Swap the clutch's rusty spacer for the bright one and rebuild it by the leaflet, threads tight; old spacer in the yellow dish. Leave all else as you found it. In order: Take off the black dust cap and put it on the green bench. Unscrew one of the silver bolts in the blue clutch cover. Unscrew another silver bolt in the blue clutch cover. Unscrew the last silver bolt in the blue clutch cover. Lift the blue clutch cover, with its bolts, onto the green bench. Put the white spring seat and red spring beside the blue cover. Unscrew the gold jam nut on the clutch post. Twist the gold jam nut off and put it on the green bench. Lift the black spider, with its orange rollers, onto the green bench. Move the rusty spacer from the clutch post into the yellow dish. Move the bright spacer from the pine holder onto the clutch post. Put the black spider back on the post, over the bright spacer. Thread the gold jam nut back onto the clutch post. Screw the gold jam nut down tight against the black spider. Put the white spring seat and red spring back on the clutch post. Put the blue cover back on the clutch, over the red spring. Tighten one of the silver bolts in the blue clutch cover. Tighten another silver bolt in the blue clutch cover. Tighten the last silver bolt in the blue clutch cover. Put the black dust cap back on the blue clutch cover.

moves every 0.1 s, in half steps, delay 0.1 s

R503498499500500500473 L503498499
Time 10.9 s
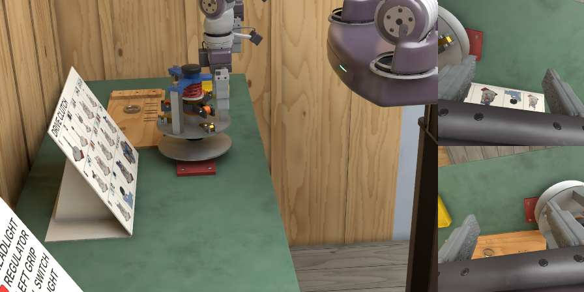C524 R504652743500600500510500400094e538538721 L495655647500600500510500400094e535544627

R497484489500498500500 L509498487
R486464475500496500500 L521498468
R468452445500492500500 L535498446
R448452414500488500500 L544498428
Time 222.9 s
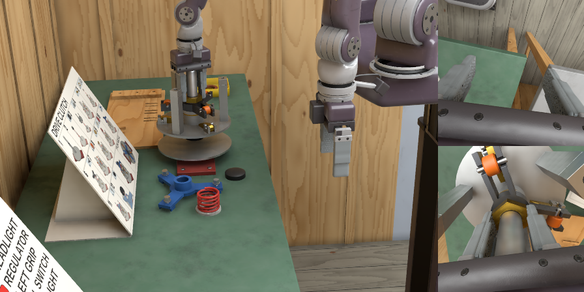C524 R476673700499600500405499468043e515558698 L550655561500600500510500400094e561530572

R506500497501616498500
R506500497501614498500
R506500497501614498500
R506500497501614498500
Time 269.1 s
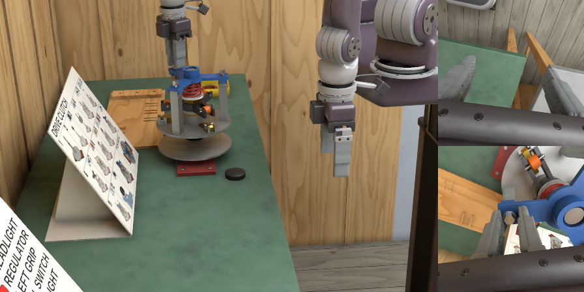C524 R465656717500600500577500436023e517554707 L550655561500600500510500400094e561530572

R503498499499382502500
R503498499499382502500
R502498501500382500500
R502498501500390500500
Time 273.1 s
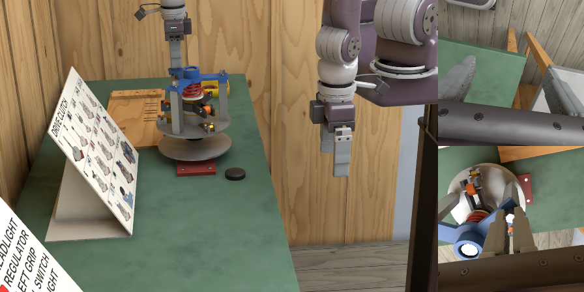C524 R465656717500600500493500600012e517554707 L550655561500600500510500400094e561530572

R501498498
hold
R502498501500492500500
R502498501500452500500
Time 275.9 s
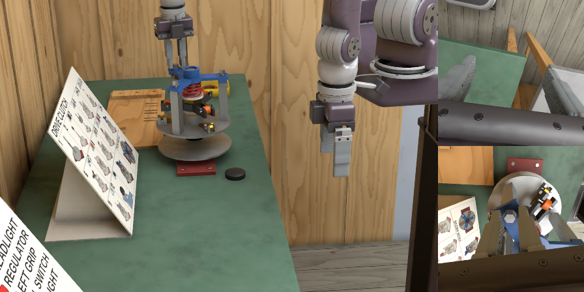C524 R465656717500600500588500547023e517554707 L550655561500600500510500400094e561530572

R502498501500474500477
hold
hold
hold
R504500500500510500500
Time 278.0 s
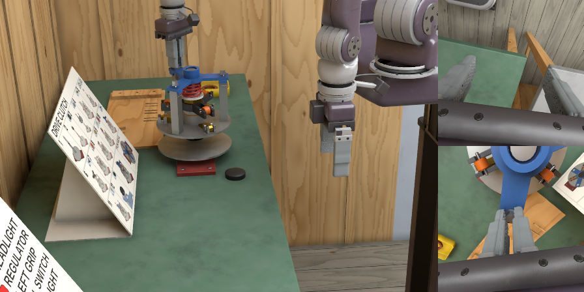C524 R465656717500600501429500430012e517554707 L550655561500600500510500400094e561530572

R505502496498620499500
R503502495500618500500
R503502495500618500500
R503500495500618500500
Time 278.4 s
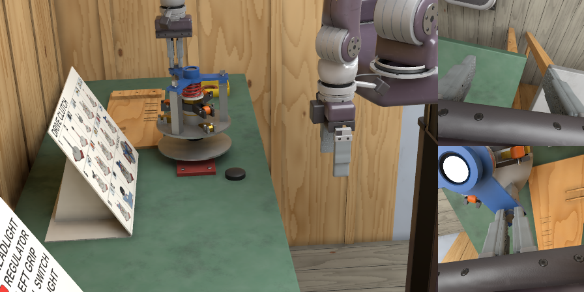C524 R465656717500600500400500509012e517554707 L550655561500600500510500400094e561530572

R505500496500620500500
R502500496500618500500
R502500496500618500500
R502500496500612500500
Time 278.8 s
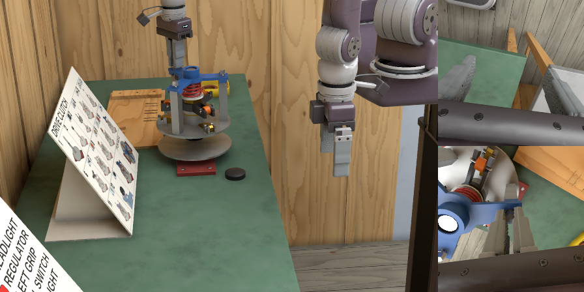C524 R465656717500600500443500582012e517554707 L550655561500600500510500400094e561530572

R504500497500570500500
R504500497500526500500
hold
hold
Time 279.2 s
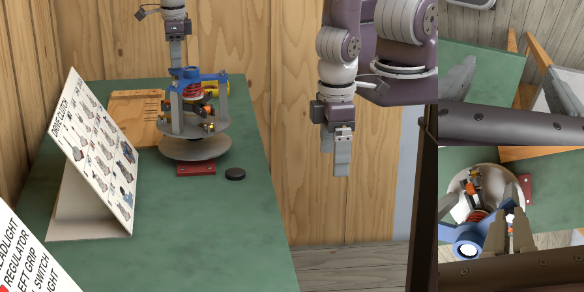C524 R465657717499600500492500600012e517554707 L550655561500600500510500400094e561530572

R502500496498500499511
hold
hold
R502498501
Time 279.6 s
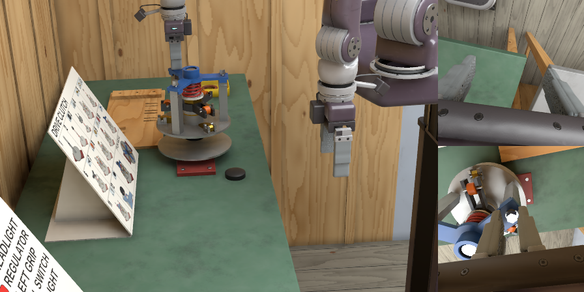C524 R465657717500600500493500600023e517554707 L550655561500600500510500400094e561530572

R502498501500492500500
R502498501500450500500
R502498501500408500500
R502498501500386500500
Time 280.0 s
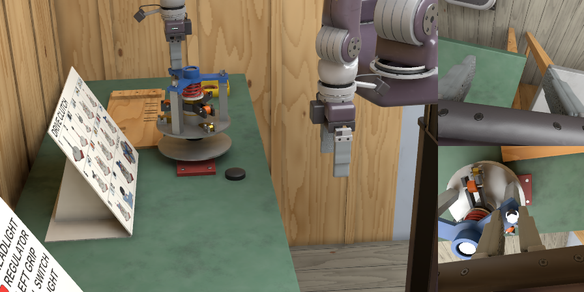C524 R465657717500600500478500598023e517554707 L550655561500600500510500400094e561530572

R502498501499382502500
R503498499499382502500
R503498499500384500500
R502498501500384500500
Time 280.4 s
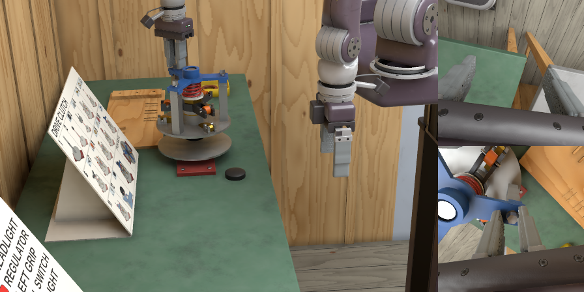C524 R465657717500600500407500537023e517554707 L550655561500600500510500400094e561530572

R502498501498382499500
R502498501498382499500
R502498501497382501500
R503500499499384502500
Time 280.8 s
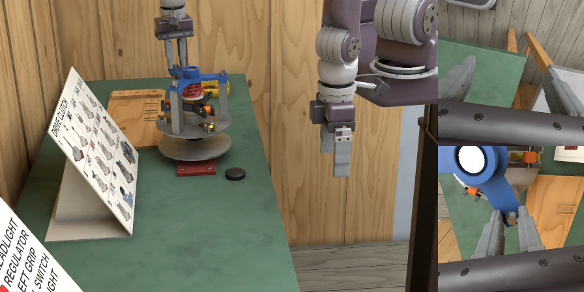C524 R465657717500600500407500463023e517554707 L550655561500600500510500400094e561530572

R503498499500382500500
R502498501500382500500
R502498501500382500500
R502500501500384500500
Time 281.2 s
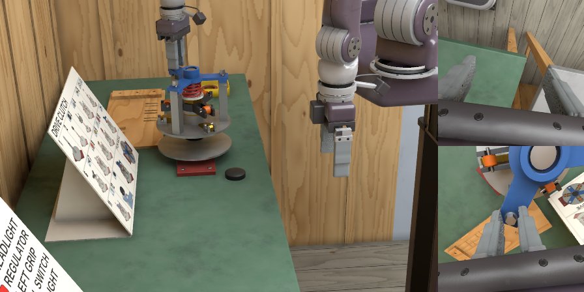C524 R465657717500600500479500402023e517554707 L550655560500600500510500400094e561530572

R503498499500382500500
R503498499498382499500
R502498501498382499500
R502498501499382502500
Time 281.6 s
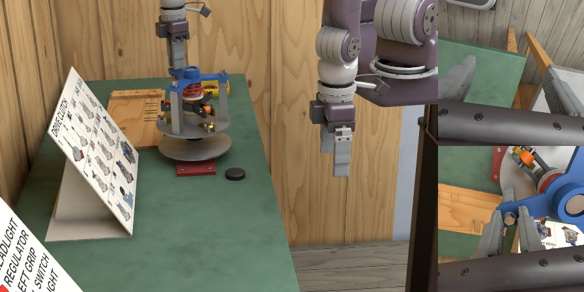C524 R465657717500600500553500415023e517554707 L550655561500600500510500400094e561530572

R502498501499384502500
R503498499500382500500
R502498501500382500500
R502498501499382502500
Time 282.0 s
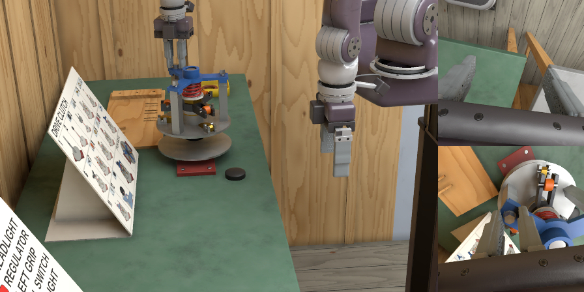C524 R465657717500600500599500486023e517554707 L550655561500600500510500400094e561530572

R502498501499392502500
R503498499500432500500
R503498499500474500477
hold
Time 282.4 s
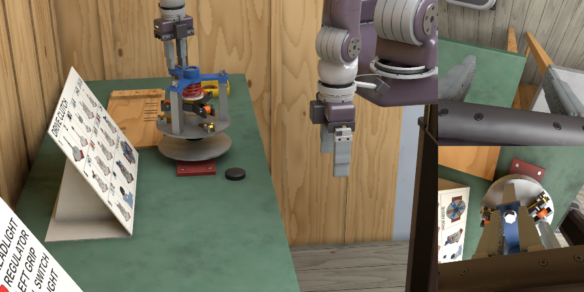C524 R465657717500600500584500555023e517554707 L550655561500600500510500400094e561530572

hold
hold
R504498502500510500500
R504498502500550500500
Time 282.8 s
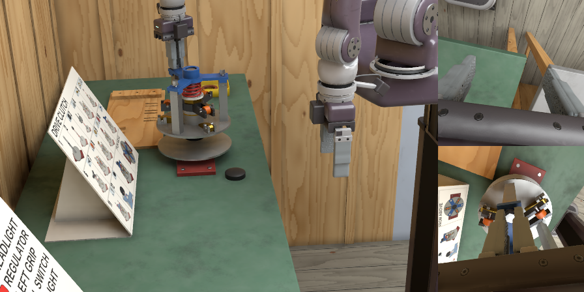C524 R465657717500600500582500557012e517554707 L550655560500600500510500400094e561530572

R502500501500594500500
R502500501500616500500
R504500502500622500500
R504500502501622498500
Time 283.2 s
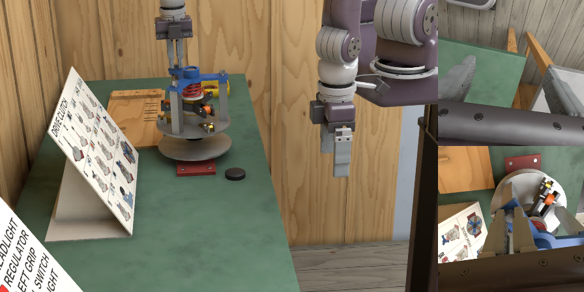C524 R465657717500600500600500503012e517554707 L550655560500600500510500400094e561530572

R504500500501620498500
R504500500501620498500
R505500498501620498500
R505500498501620498500
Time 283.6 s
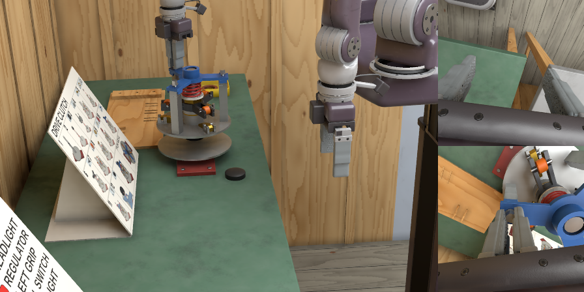C524 R465657717500600500556500417012e517554707 L550655561500600500510500400094e561530572

R505500498500622500500
R504500497500620500500
R505500496500622500500
R505500496498620499500
